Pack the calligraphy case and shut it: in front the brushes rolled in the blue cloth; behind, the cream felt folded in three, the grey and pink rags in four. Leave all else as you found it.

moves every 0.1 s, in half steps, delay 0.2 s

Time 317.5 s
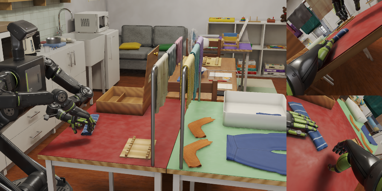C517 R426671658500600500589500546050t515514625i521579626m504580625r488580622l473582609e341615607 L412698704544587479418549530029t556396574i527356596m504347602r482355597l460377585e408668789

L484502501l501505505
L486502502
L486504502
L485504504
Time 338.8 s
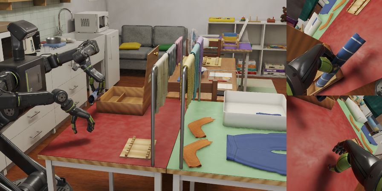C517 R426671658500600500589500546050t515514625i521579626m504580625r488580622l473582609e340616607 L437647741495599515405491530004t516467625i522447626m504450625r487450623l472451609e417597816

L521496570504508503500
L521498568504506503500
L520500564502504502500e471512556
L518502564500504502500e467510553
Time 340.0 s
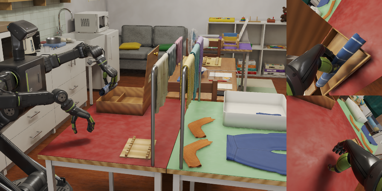C517 R426671658500600500589500546050t515514625i521579626m504580625r488580622l473582609e341616607 L449651781492598518410485540004t516467625i522447626m504450625r487450623l472451609e397608850

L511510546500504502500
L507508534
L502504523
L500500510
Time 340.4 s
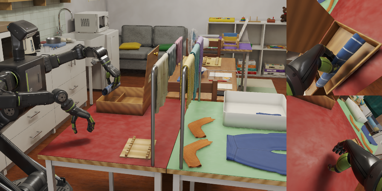C517 R426671658500600500589500546050t515514625i521579626m504580625r488580622l473582609e341616607 L452654791491598518411484542004t516467625i522447626m504450625r487450623l472451609e391611855

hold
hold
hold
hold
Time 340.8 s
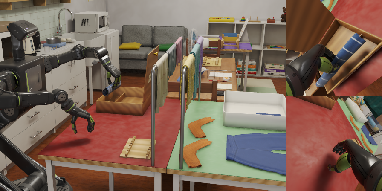C517 R426671658500600500589500546050t515514625i521579626m504580625r488580622l473582609e341616607 L452655793492598518411485542004t516467625i522447626m504450625r487450623l472451609e390612855

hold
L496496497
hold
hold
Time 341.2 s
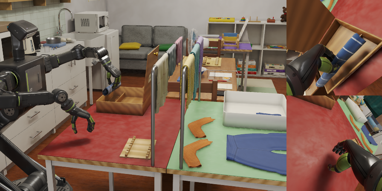C517 R426671658500600500589500546050t515514625i521579626m504580625r488580622l473582609e341616607 L452655792491598518410484542004t516467625i522447626m504450625r487450623l472451609e390612855

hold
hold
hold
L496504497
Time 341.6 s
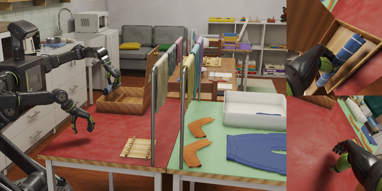C517 R426671658500600500589500546050t515514625i521579626m504580625r488580622l473582609e341616607 L452654792492598518410485542004t516467625i522447626m504450625r487450623l472451609e390612855

L495510493
L493518491
L493526491e500498500
L493530495
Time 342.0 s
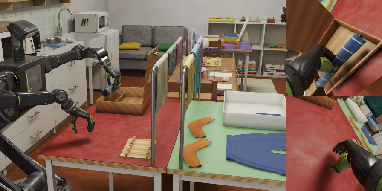C517 R426671658500600500589500546050t515514625i521579626m504580625r488580622l473582609e341616607 L451657791491598518411484542004t516467625i522447626m504450625r487450623l472451609e391612855

L494530497
L496534499
L496534501
L496530501
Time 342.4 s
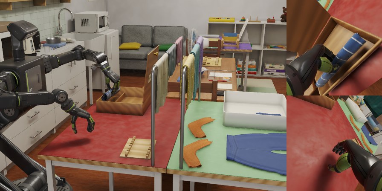C517 R426671658500600500589500546050t515514625i521579626m504580625r488580622l473582609e341616607 L451664790491598518411484542004t516467625i522447626m504450625r487450623l472451609e391613855

L498526502
L498518502
L498510502
L498504500
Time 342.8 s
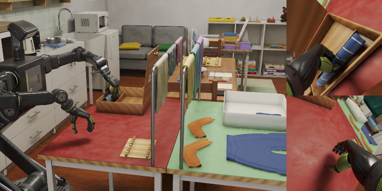C517 R426671658500600500589500546050t515514625i521579626m504580625r488580622l473582609e341616607 L450671790491598518411484542004t516467625i522447626m504450625r487450623l472451609e390615856

hold
hold
hold
hold
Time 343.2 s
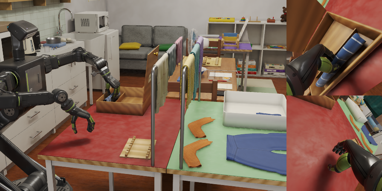C517 R426671658500600500589500546050t515514625i521579626m504580625r488580622l473582609e341616607 L450671790491598518411484542004t516467625i522447626m504450625r487450623l472451609e391615855

L498500500
L500502500500500498500
L500506500
L500508500
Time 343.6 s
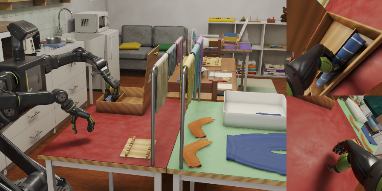C517 R426671658500600500589500546050t515514625i521579626m504580625r488580622l473582609e341616607 L451672790492598518410485542004t516467625i522447626m504450625r487450623l472451609e391616855

L500508500
L502508500
L502508498
L502508498
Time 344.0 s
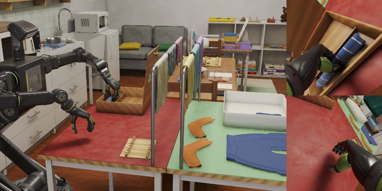C517 R426671658500600500589500546050t515514625i521579626m504580625r488580622l473582609e341616607 L451674790492598518410485542004t516467625i522447626m504450625r487450623l472451609e391616855

L500508500
L500506500
L500504500
L498498500
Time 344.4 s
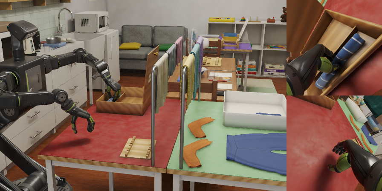C517 R426671658500600500589500546050t515514625i521579626m504580625r488580622l473582609e341616607 L452676790492598518410485542003t516467625i522448626m504451625r487451623l472451609e391617855

hold
hold
hold
hold
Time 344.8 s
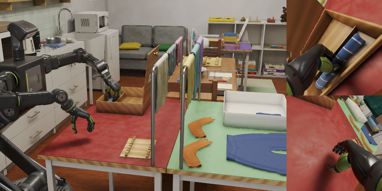C517 R426671658500600500589500546050t515514625i521579626m504580625r488580622l473582609e341616607 L452676790492598518410485542003t516467625i522448626m504451625r487451623l472451609e391617855

hold
L498496502
L496496501t500490498i499503499m500498500r500498499l500496500
L494496501t499497499i499495500m500491500r500489500l499491500
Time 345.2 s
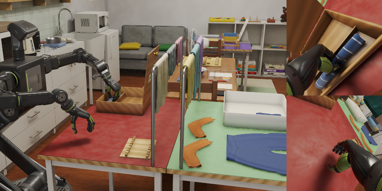C517 R426671658500600500589500546050t515514625i521579626m504580625r488580622l473582609e341616607 L451676790492598518410485542003t516467625i522448626m504451625r487451623l472451609e391617855

L494496501t499501500i500490500m500488500r501491500l499483501
L496494501t499503500i500491499m500489500r501489499l500488500
L498494500m500488501r500494499
L500494498i500498500m500489502r500497499
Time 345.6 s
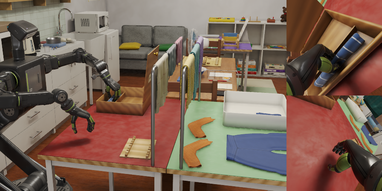C517 R426671659500600500589500546050t515514625i521579626m504580625r488580622l473582609e341616607 L450675791492598518410485542012t515468625i521438625m504444623r488439622l472436610e391617855

L502494498t500501500i500499500m501488503r500498500l501498500
L502492498m501488503r500499500
L502488498t500503500i500498500m500487503r500497500l500497500
L502484498m500491502
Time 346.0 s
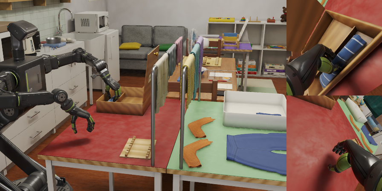C517 R426671658500600500589500546050t515514625i521579626m504580625r488580622l473582609e341616607 L450674790492598518410485542018t515469625i521437625m505436625r488436621l473434610e391616856

L502478500t500504500i500496500m500492501r500497500l500497500
L502472500m500496500
L502466498t500504500i500496500m499502499r500496500l500496500
L503458496m499505499r500497500
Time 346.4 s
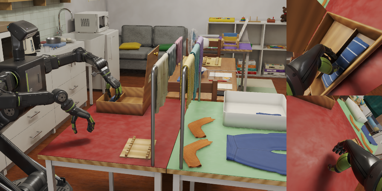C517 R426671658500600500589500546050t515514625i521579626m504580625r488580622l473582609e341616607 L451669790492598518410485542029t515473625i521433625m505425626r488433621l473431610e391615855

L501452494t500504500i500496500m500502499r500496500l500496500
L504446488
L505442485t500503500i500497500r500497500l500497500
L505448479
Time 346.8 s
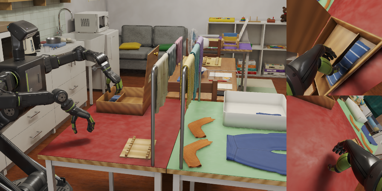C517 R426671658500600500589500546050t515514625i521579626m504580625r488580622l473582609e341616607 L452660789492598518410485542033t515477625i521429625m504429625r488429621l472427610e392613854

L506454477r500499500
L505466479
L503478482e515480482
L500490488e508488491
